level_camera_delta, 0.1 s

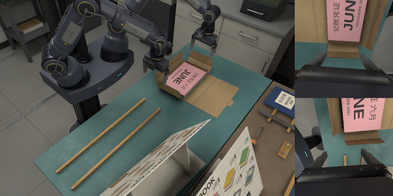R 36 785 861, -6 100 4, 77 7 -63, 110. L 292 782 1057, -5 100 3, -77 -6 63, 110. Base. Camera 902, 0 74 67, 100 0 0

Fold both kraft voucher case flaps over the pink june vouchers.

R497510485501500501500 L504503553502500501500 B500500500
